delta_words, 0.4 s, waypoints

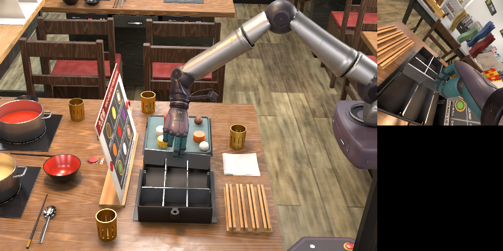R -6 924 1297, -11 99 -12, 0 -12 -99, 0, tips 15 40 124, 24 53 125, 6 53 125, -10 43 56, -22 42 51. Base. Camera 1060, 2 54 84, 100 -3 0

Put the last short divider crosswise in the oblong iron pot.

R right 2 down 23 tipright 1t501513495i498493497m499493496r500499500l501499501
